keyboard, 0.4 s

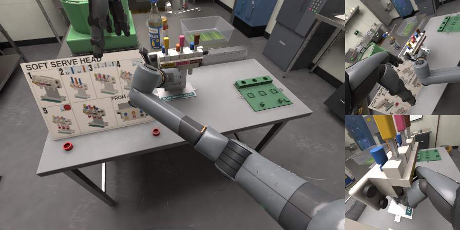R -25 419 574, -23 66 72, 97 8 24, 10, tips 14 28 123, 25 64 125, 6 45 63, -14 43 56. L -135 161 356, -6 100 -4, -19 -6 -98, 96, tips 17 13 122, 29 -106 123, 6 -107 125, -18 -107 121. Base. Head 0 50. Camera 553, 0 76 65, 100 0 0

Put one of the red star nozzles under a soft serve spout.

R> a1 f4 x10 thumb 2 -3 2 index 0 3 2
